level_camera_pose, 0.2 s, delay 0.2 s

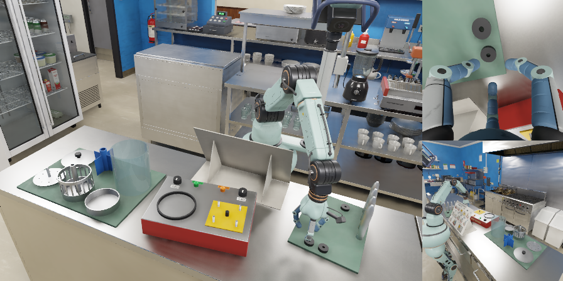R 362 780 735, 0 100 1, -97 0 -25, 48, tips 0 -32 146, 28 16 146, -28 16 147. Base. Camera 852, 2 50 86, 100 -3 0
R590695434500600501403500475048t500500500i500500500m500500500 B500500500

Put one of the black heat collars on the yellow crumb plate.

R594696433500600500403500476048
